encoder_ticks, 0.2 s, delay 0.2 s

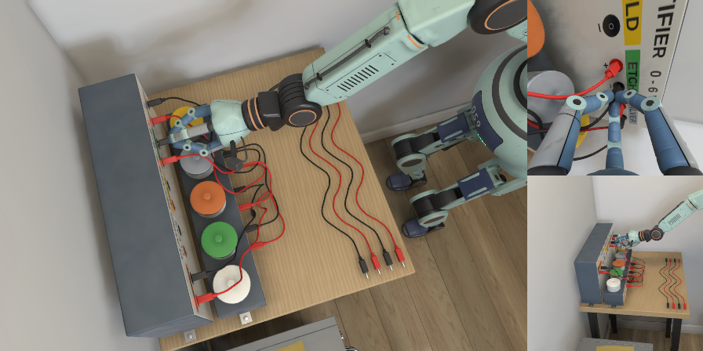R joints 0 36 89 9 -27 28, 766 -20 190, 95 -7 -32, 22 -58 78, 4, tips 0 -11 146, 7 4 146, -10 4 147. Torso joints 229. Camera 668 385 1026, -6 -33 -94, -97 22 -2
2050,2457,3064,2151,1745,2364,4,0,-11,146,7,4,146,-10,4,147,229

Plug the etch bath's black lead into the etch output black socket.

2048,2476,3025,2158,1762,2356,0,0,-4,144,1,1,142,-1,1,143,229
